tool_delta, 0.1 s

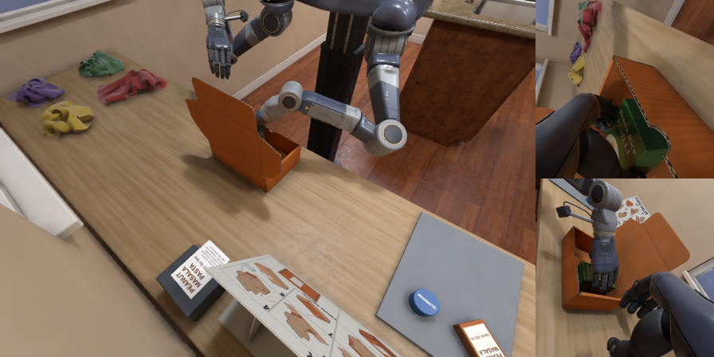R -164 438 820, -9 95 -29, 28 -26 -92, 42, tips 15 19 124, 21 75 125, 4 75 125, -13 75 121, -27 78 109. L -89 588 617, -33 87 -38, 76 0 -65, 65, tips 14 -4 124, 21 -83 125, 4 -84 125, -12 -85 121, -27 -81 109. Base. Camera 638, -2 79 61, 100 2 0

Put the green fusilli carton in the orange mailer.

R500500500500500500499t500500500m500500500r500500500l500500500 L510500517500500500486t500483500i499510500m500506499r500502500l500500500 B500500500
